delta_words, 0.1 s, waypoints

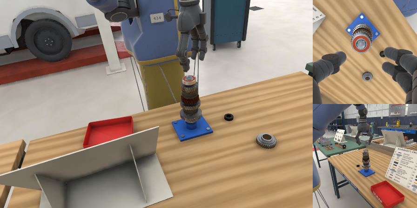R 81 318 680, 1 100 0, 54 0 84, 67, tips 0 -46 176, 15 44 178, -15 44 178. Base. Camera 631, -8 58 81, 99 13 0

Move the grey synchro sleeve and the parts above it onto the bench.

R left 9 down 3 near 1 cw 2 close 1t500500500i500500500m500500500 B500500500
